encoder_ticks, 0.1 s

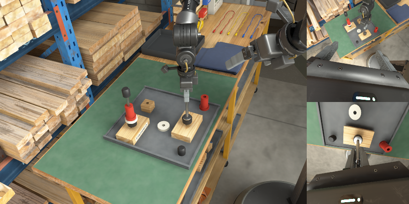R joints 99 27 -121 108 -62 -1 -1, 488 -213 197, 0 0 -100, -18 -98 0, 12. L joints 135 45 -89 144 -52 11 -51, 383 104 560, 36 -58 -73, -93 -28 -24, 110. Torso joints 891. Camera 648 690 982, -2 -75 -66, -99 10 -9
3170,2353,670,3273,1345,2039,2036,12,3581,2562,1038,3683,1453,2168,1463,110,891

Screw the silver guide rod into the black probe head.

3150,2363,703,3267,1317,2032,2338,0,3581,2562,1038,3682,1453,2169,1462,110,891
